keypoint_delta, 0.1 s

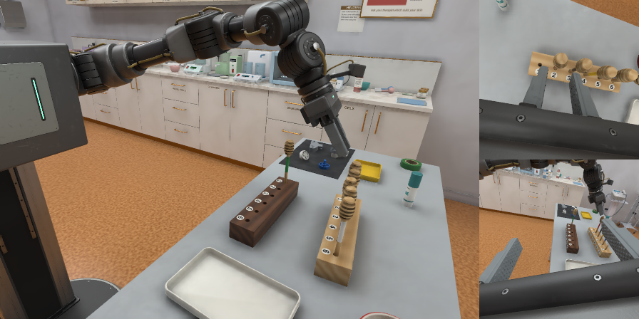R -266 66 243, 52 12 85, 80 -40 -44, 110. L 227 215 549, 49 84 -23, -43 1 -90, 31. Camera 1265, 1 42 91, 100 -3 0

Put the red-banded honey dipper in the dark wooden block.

R500500500 L500528500500498497500499497
